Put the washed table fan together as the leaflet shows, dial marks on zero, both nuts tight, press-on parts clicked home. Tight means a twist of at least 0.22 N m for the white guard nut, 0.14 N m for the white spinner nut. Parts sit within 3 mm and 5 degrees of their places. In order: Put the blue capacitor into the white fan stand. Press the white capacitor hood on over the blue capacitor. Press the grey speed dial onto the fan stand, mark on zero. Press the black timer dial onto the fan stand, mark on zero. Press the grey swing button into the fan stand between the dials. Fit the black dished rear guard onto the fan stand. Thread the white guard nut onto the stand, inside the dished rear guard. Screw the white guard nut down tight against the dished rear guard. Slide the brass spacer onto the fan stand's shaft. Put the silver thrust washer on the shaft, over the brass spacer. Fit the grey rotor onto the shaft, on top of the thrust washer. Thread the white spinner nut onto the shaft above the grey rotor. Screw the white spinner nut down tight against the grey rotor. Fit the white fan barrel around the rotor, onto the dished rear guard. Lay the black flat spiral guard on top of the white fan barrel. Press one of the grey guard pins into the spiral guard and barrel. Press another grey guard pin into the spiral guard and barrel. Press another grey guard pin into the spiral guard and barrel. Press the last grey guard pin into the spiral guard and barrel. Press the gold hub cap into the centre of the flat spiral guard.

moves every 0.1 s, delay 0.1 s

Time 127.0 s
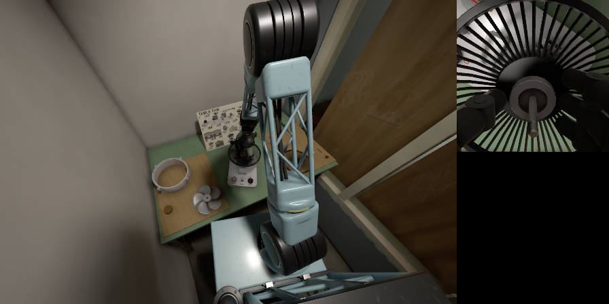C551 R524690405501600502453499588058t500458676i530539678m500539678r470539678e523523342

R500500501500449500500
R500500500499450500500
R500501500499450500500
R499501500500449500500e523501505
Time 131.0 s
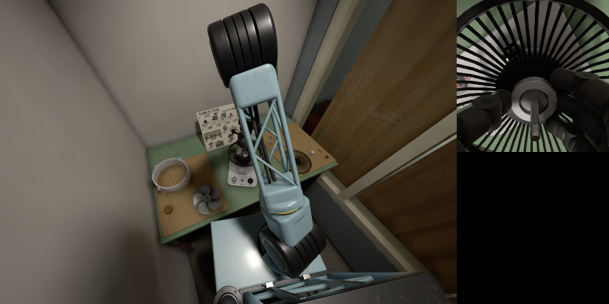C551 R524691405502600500572499570045t500466675i530528677m500535678r470527677e503528340

R501500501500551500500
R501500501500551499500e469514497
R501501500500551500500
R501501500500552500500
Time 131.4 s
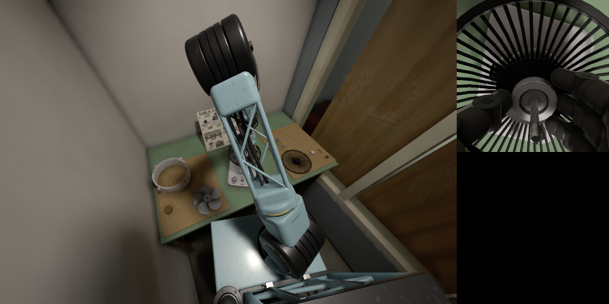C551 R524691405501600499600499504045t500466675i530528677m500535679r470526677e493532339

R501501500500552500500
R501500500500548499500
R501500500500530499500e482511498
R501500500500512500500
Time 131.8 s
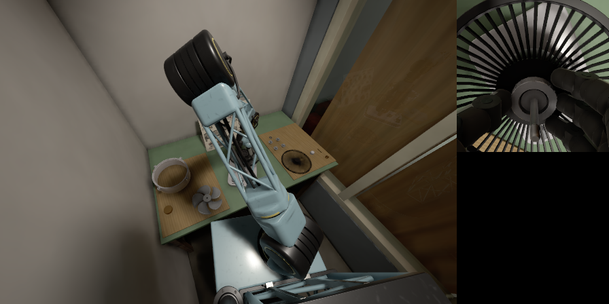C551 R524691405501600498578499437045t500466675i530527677m500535679r470526677e482538338

R501500499
hold
Rt500507499m500493499
R501499499t500502500m500498500
R501498499500496500500t500499500m500501500
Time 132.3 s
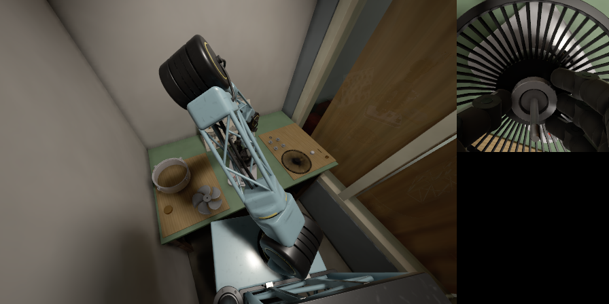C551 R524691405500600498570499429045t500466675i530527677m500535679r470526677e481539338

R501498499500479500500i500501500r500501500
R501499499500461500500i500502500m500501500r500502500
R501500499500451500500t500500499m500501500e523487502
R500500499500448500500t500498500i500504500m500503500r500504500
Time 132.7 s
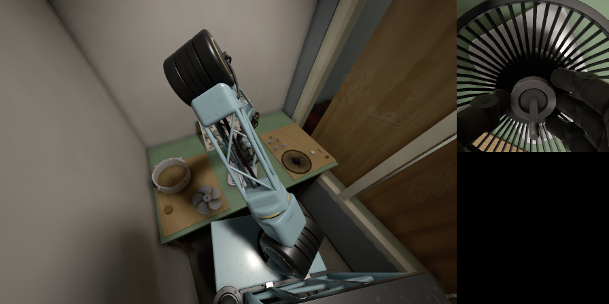C551 R524691405501600499587499451049t500463676i530528677m500536679r470527677e485536338

R500500499500448500500t500494500i500509501m500506500r500509501
R500499500500449500500t500493500i500509501m500504500r500510501
R501500500500449500500t500496500r500508501
R500500500499449500500t500499500i500504500m500500499r500505500
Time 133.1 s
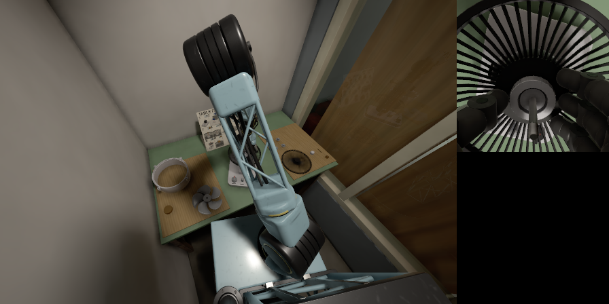C551 R524691405502600500598498522058t500459676i530535678m500540679r470534678e495531339

R500500500499449500500i500502500
R500499500500449500500
R500500500500449501500e525492502
R501499500500449501500
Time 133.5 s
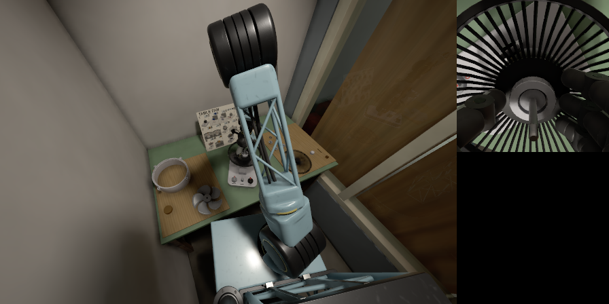C551 R524691405502600500557498582059t500458676i530539678m500540678r470539678e506527340

R500500500500449500500
R500499500500450500500
R500500500500450500500
R501500501499449500500
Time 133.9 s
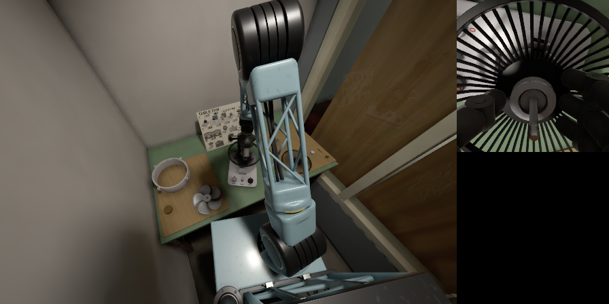C551 R524690405501600502488498599059t500458676i530539678m500540678r470539678e516524341

R501500500499449500500
R500499500500449500500
R500500500500449500500
R500500501500450500500
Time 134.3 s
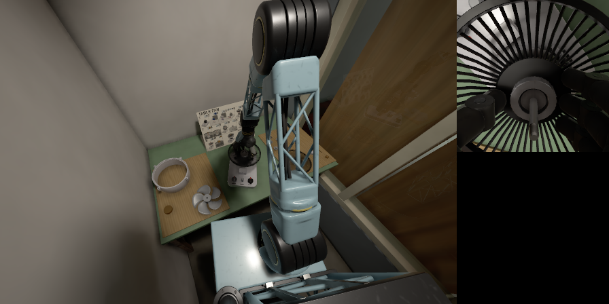C551 R524691405501600502425499566059t500458676i530539678m500540678r470539678e527523343

R500500501499450501500
R500500500499449501500
R500500500500449500500e522501504
R500500500500449500500
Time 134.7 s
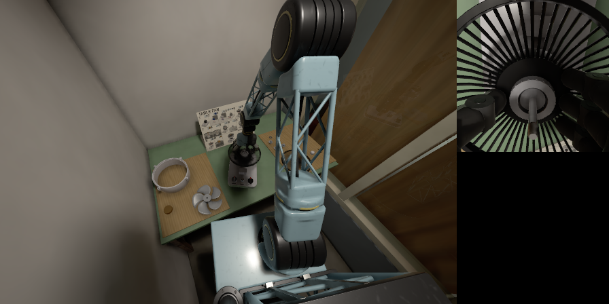C551 R524690405499600501400499498059t500458676i530539678m500540678r470539678e538523345

R499500500500449500500
R501500500500450500500
R500500500500450500500
R499500500499453500500t500502500i500499500m500499500r500499500
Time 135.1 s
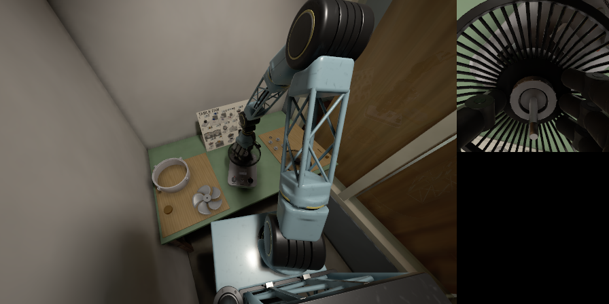C551 R524691405499600500427500432059t500458676i530539678m500540678r470539678e547524346

R500500500499469501500t500505500i500495500m500495500r500495500
R501500500500488501500t500508500i500492500m500492500r500492500
R500500499t500511500i500489500m500489500r500489500
Rt500502500i500499500m500499500r500499500
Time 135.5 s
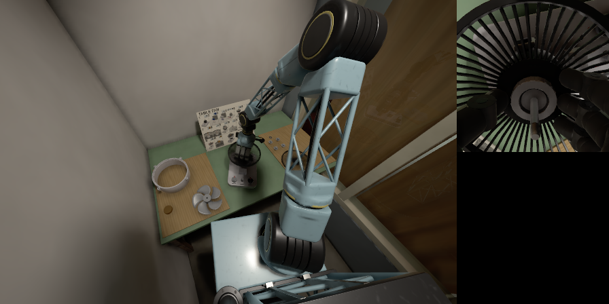C551 R524691405499600499465499406052t500461676i530535678m500536678r470536678e554526348

Rt500503499i500501500m500500499r500501500
Rt500507498i500501500m500498499r500501500
Ri500499499m500496499r500499499
R500500500500503500500t500510498i500496499m500493499r500495499
